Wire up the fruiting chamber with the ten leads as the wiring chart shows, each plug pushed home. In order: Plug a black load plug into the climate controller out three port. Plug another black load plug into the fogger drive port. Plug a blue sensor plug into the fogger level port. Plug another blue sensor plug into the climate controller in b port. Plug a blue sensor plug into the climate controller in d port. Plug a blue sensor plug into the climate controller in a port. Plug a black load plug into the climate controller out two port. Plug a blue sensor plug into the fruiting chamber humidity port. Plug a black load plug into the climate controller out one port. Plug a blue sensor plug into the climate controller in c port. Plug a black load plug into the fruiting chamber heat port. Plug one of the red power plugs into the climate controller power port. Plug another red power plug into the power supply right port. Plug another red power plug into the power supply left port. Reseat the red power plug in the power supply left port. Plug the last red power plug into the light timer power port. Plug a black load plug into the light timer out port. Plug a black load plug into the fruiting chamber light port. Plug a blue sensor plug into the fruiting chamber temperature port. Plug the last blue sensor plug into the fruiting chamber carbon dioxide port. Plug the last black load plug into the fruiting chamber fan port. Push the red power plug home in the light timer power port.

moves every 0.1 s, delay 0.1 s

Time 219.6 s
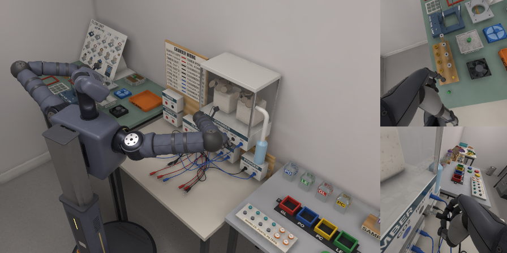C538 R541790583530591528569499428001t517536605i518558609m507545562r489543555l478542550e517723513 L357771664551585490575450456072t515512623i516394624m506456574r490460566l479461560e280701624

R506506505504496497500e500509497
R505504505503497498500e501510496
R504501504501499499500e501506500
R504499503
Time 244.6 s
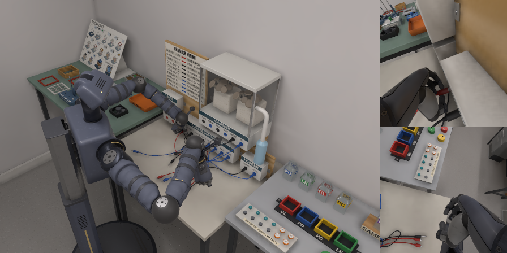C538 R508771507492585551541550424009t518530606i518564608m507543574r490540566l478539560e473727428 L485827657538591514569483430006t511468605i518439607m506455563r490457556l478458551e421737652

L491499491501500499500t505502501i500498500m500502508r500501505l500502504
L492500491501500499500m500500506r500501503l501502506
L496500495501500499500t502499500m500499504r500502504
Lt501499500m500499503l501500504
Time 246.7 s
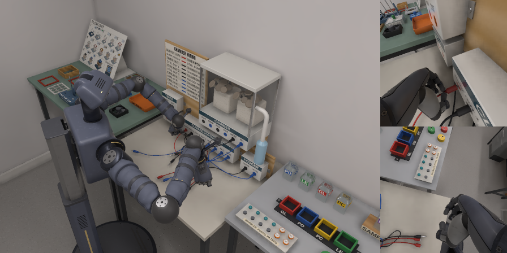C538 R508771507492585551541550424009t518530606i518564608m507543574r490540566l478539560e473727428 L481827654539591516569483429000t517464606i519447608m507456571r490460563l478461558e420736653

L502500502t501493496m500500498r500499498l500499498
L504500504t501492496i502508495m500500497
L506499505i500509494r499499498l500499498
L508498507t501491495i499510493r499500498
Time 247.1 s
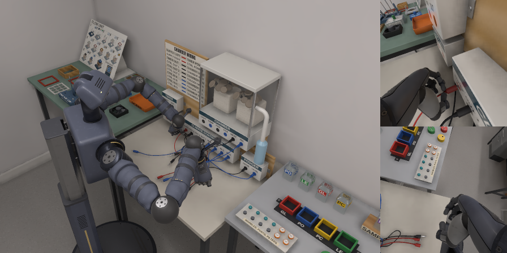C538 R508771506492585551541550424009t518530606i518564608m507543574r490540566l478539560e473727428 L481827654539591516569483430000t518464606i522446609m507456569r490459561l478460556e420737653

L510498508t501490495i499511493
L511499509t502490495
L513497511t502489494i500512492
L513498512t503489494
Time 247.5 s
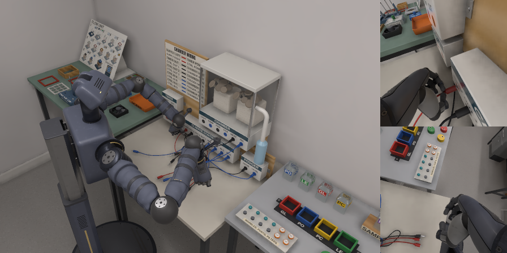C538 R507771506492585551541550424009t518530606i518564608m507543574r490540566l478539560e473727428 L482827655538591516569483430000t515463606i519446608m507456568r490459560l478460555e420737652

Lt504488494i503513492
hold
Lt504487493i503514491
L511499510
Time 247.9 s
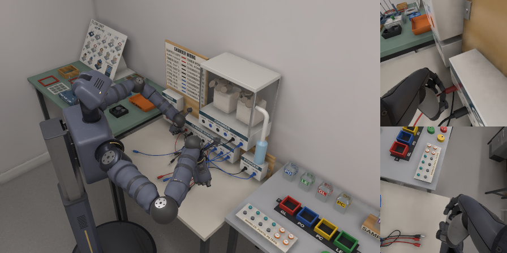C538 R507770506492585551541550424009t518530606i518564608m507543574r490540566l478539560e473727428 L482827655539591516569483430000t515463606i519446608m507456568r490459560l478460555e420737652

hold
L512499511t504486492i503516490
L514499512
L515499514t505484491i504517489m500500499l500500499
L516499515
hold
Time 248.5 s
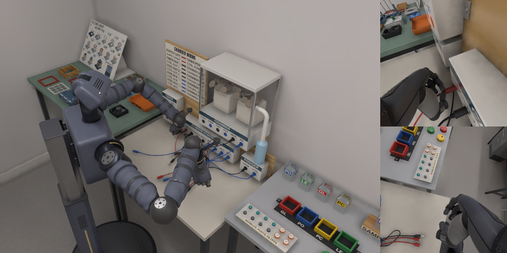C538 R507770506492585552542550424009t518530606i518564608m507543574r490540566l478539560e473727428 L482827655538591516569483430000t515463605i519446608m507456568r490459560l478460554e420738652

Lt505483490i504518488r500499499
hold
Lt505482489i504519487m500500499
hold
L513498512t505481488i505520486r500500499
L511497509
L510497507t505480487i505521485l501499499
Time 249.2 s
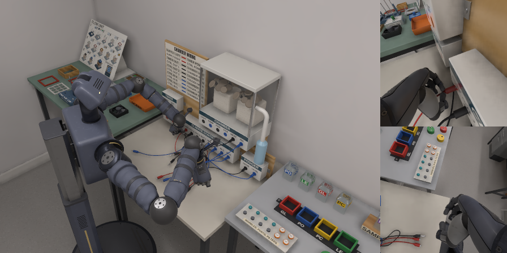C538 R507770506492585552542550424009t518530606i518564608m507543574r490540566l478539560e473727428 L482827655538591516569483430000t515463606i519446608m507456566r490458559l478460554e420738652

L510497506
L511497507t505479485i505522483m500499499
L513498509
L514498511t506478484i506523482r500499499
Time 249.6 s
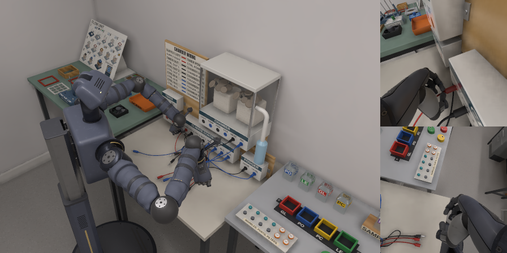C538 R508771506492585551541550424009t518530606i518564608m507543574r490540566l478539560e473727428 L483827655539591516569483430000t515462606i519446608m507456566r490458558l479459553e420737652

L515498512
Lt506477483i506524481m500500499l500500499
L515499512
Lt506476482i506525480r500500499
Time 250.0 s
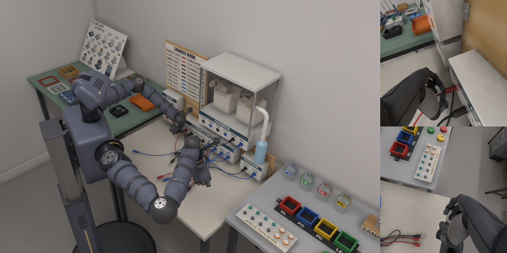C538 R507770506492585552542550424009t518530606i518564608m507543574r490540566l478539560e473727428 L483827655538591516569483430000t515462606i519446608m507455565r490457558l479459552e421737652

hold
L513499511
L507499506t505482488i505519486m500500502r500501502l501500501
L500500501500500500500t503496496i501504495m500502504r500503504l501502503
L499500500t502506501i499492499m499501508r500501505l500501505
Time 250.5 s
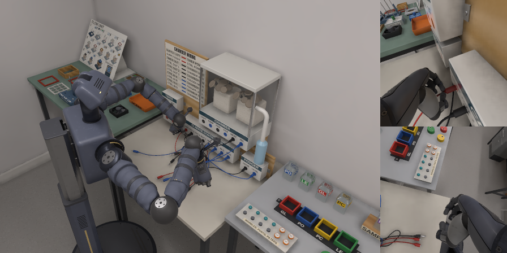C538 R508771506492585551541550424009t518530606i518564608m507543574r490540566l478539560e473727428 L483826655539591516569483430000t516462606i519446609m507455565r490458558l479459552e420737652

L499499499t502509500i499490499m499500504r500501504l500501504
L496493496500501500500t502510502i499489501m500500502
Re500501500 L492487492500503500500t500505501i499495501m500500502r500500502l500500502e497487503
L489483485501510500500t500501500i500499500m500501503r500500502
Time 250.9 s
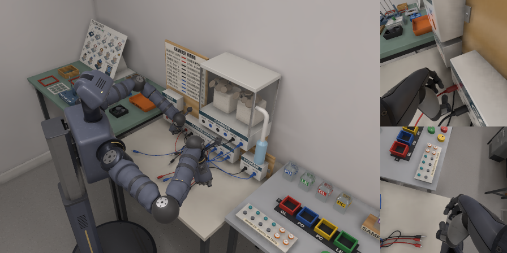C538 R508771506492585551541550424009t518530606i518564608m507543574r490540566l478539560e473727428 L482825653539591515568483429010t518471606i518435608m506456571r490460563l478460557e420736653

L488483477502517500500t499503500i499497500m500500503r500500502l500500502
L487487472502524500500r500500502e486490510
L487492469502529500500r500500502e485497511
L488495468503531500500l501501501e489497508
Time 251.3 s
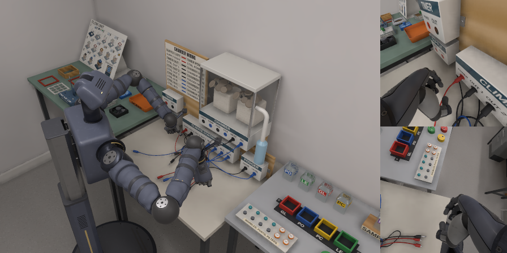C538 R508771506492585551541550424009t518530606i518564608m507543574r490540566l478539560e473728428 L476818643542591506545485412014t517474607i517432608m506457574r490460565l478460559e415729656

L489497469503532499500
L489499469502532499500e488499508
L490500469502532499500e484506511
L491500469501532498500e485507509
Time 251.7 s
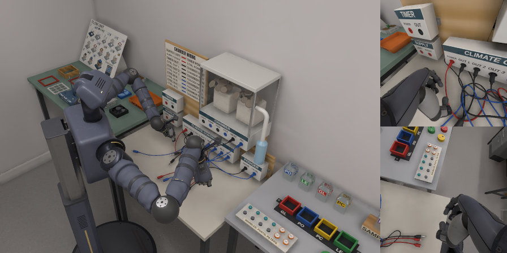C538 R508771507491585551541550424009t518530606i518564608m507543574r490540566l478539560e473727428 L471817628542590489499489401015t517474607i517432608m506457574r490460566l479461560e410728659

L491500470501532498500e482508511
L490500470501532498500e479512512
L490501470501532498500e475520513
L491500470500532497500e471524512
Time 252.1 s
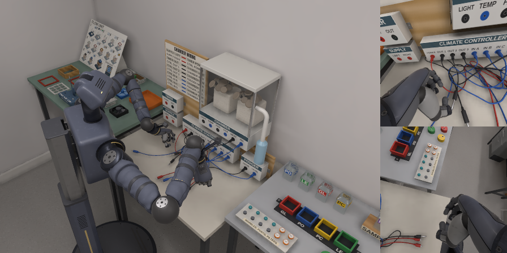C538 R508771507492585551541550424009t518530606i518564608m507543574r490540566l478539560e473728428 L467817614535590472452491413015t517474607i517432608m506457574r490460566l479461560e403732664

L491500470500532497500e471523511
L491500470500532497500e475521507
L491501469500532497500e478521505
L492502469499532498500e484517503
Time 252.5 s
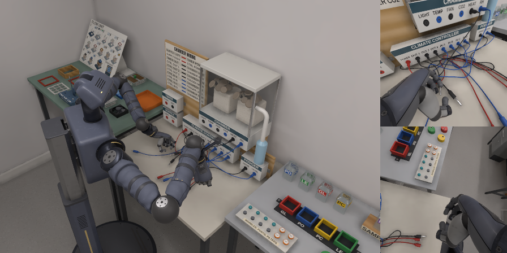C538 R508771507492585551541550424009t518530606i518564608m507543574r490540566l478539560e473728428 L463817600521589459416495445015t517474607i517432608m506457574r490460566l479461560e392741668

L492503469499532498500e491513501
L492506469498532498500e498513498
L492508469498531498500e506509497
L493510471498529498500e516502495
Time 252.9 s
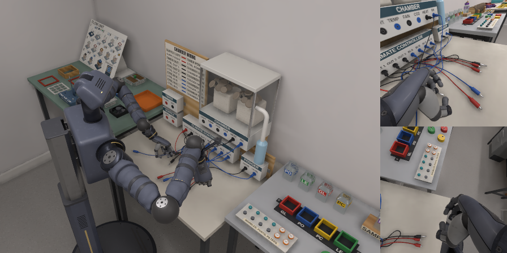C538 R508771507492585551541550424009t518530606i518564608m507543574r490540566l478539560e473728428 L458819586502588452400497491015t517474607i517432608m506457574r490460566l479461560e388748669

L494511475498526498500e523495493
L495510481499520499500e522494493
L496509486499514499500
L498506493
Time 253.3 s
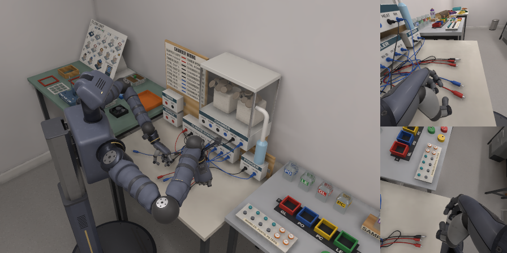C538 R508771507492585551541550424009t518530606i518564608m507543574r490540566l478539560e473728428 L455823576487587452403500525015t517474607i517432608m506457574r490460566l479461560e396747666

L499502498500502500500
hold
hold
L500503495500508500500t501496500i501504500
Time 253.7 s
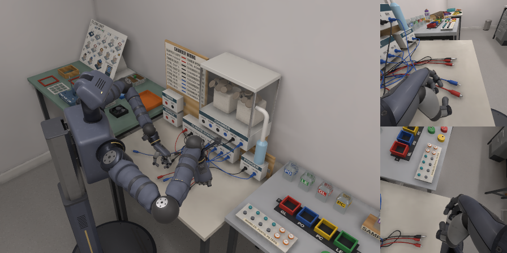C538 R508771507492585551541550424009t518530606i518564608m507543574r490540566l478539560e473728428 L455825575486587452404500529015t517474607i517432608m506457574r490460566l479461560e399746665

L500506490500516500500t501493497i501507497m500500499r500500499l500500499
L501507489500518500500t500497500i500503500m500500501r499500500l500499500
L501508489501518500500t500493497i501507497m500500499r500500499l500500499
L501509490501518499500t501486494i502514493m500500497r500500497l500500498
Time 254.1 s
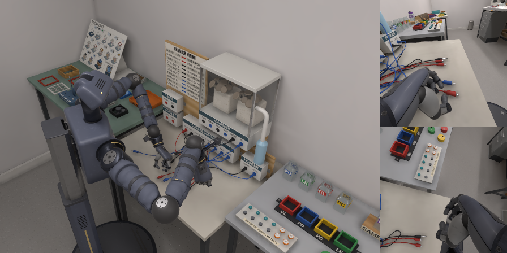C538 R508771507492586551541550424009t518530606i518564608m507543574r490540566l478539560e473728428 L454827572477587456411500546008t518469605i518437606m506457573r490460566l479461559e413735658

L500510491501517499500t500501500i500501500m500500501r501500500l500501500e535483465
L499514492501515500500t500506503i499494503m500500502r500500501l500500501e524500474
L499517493500513500500e515511484
L499515496500508500500e508513492
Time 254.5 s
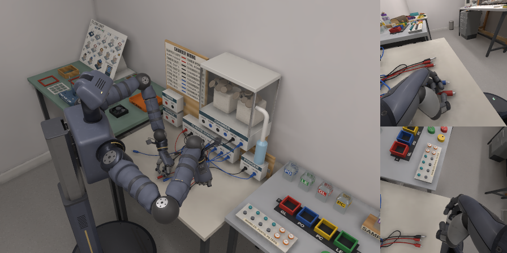C538 R508771507492585551541550424009t518530606i518564608m507543574r490540566l478539560e473728428 L454833568467588465427500569005t518468605i518439607m506457574r490460566l479461559e429727643

L499511498
L499508499i499498501
hold
hold
